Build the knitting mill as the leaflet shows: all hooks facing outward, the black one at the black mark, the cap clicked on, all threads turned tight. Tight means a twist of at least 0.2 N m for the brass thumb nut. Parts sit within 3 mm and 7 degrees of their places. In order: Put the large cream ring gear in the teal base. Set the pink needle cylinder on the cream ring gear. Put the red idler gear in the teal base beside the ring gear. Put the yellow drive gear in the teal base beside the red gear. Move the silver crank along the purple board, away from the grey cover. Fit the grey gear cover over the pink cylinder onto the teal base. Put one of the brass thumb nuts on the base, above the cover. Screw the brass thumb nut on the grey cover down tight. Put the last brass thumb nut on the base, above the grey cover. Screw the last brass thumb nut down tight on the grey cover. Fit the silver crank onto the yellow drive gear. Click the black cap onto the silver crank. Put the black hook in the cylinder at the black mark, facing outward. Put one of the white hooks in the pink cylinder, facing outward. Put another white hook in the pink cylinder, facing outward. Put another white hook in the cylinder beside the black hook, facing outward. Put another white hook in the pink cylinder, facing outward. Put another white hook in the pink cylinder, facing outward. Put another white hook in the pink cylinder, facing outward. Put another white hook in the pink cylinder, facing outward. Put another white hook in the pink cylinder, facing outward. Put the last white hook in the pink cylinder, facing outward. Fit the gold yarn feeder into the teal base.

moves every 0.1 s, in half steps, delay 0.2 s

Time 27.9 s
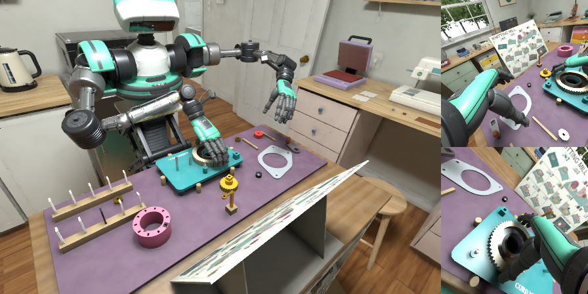C535 R501625415499600500571501430096t515474615i521620615m504620617r488620613l472616593e409596396 L558596442464588471478522595096t515512623i521394624m504394625r487393622l472396602e548569555

R501492498t500503502i500497501m500499500l500499501
R501482496t500501501i500498501m500499501l500500501
R497472483500496500500t500504502i500498501m500499500
R488464468500490500500t500509504i500496502m500498501
R478464444500482500500t501512505i500494503m500496501e446470480
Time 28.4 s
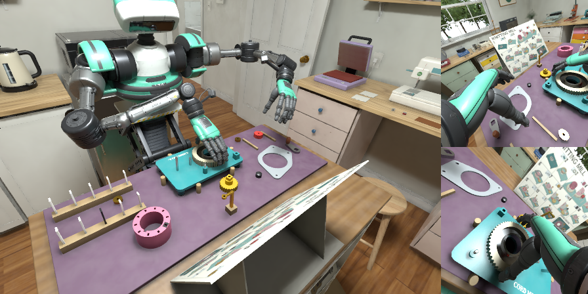C535 R501623415499600500571501430096t515476616i521617616m504619617r488619614l472616593e409595395 L558596442464588471478522595096t515512623i521394624m504394625r487393622l472396602e548569555

R469466425500474500500t500497499i500501500m500500501e425470478
R462466411500470500500e416470481
R458468406502470501500t500491496m500502500
R459474401500468500500i500502499
